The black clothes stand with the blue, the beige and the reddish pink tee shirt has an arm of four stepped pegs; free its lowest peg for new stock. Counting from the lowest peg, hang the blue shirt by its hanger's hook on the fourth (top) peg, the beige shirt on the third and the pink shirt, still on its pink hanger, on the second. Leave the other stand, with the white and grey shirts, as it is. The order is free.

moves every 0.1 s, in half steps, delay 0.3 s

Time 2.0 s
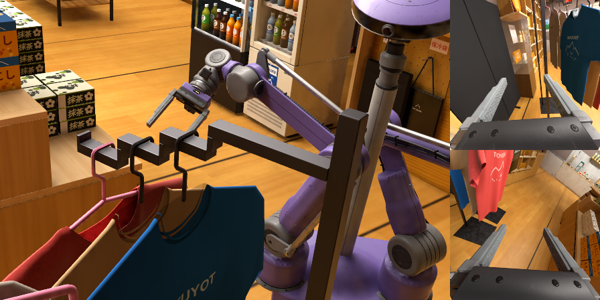C528 R474657570449550430414467539080e580654547 L635654466446507416416508554080e615658606

hold
R500496500 L500496500
R500488500e500488500 L500488500e502488501
R500476500e502474501 L500476500e502474501
R500464500e502462501 L500464500e502464501
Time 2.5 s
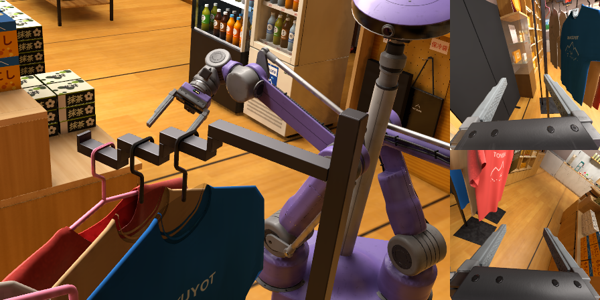C528 R474657570449550430414467539080e580654547 L635654466446507416416508554080e615658606

R500456500e501458503 L501456498e502462501
R500450500e499458502 L501450498e501460498
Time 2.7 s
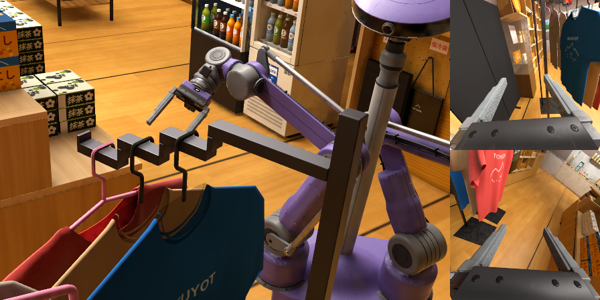C528 R474655571449550430414467539080e580653547 L635652466446507416416508554080e615657606

R501452498e499458502 L500452500e501462498
R500458500e500458500 L500456500e500462500
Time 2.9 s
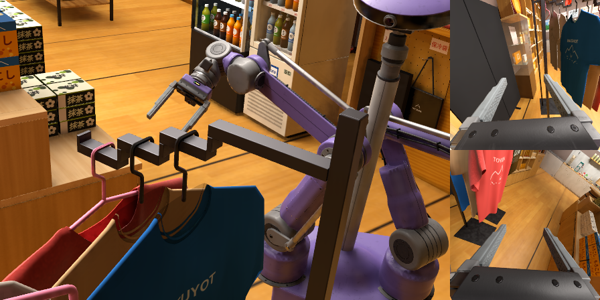C528 R474649571449550430414467539080e580647547 L635646466446507416416508554080e615651606

R498460499e498458499 L498458499e500464500
R498458499e498458499 L498458499e498464499
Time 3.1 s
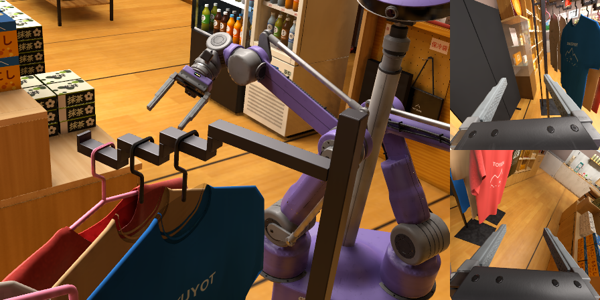C528 R474645571449550430414467539080e579644547 L635641466446507416416508554080e615649606

R500458500e499458497 L500458500e497464498
R501462498e500458496 L500462500e497464498
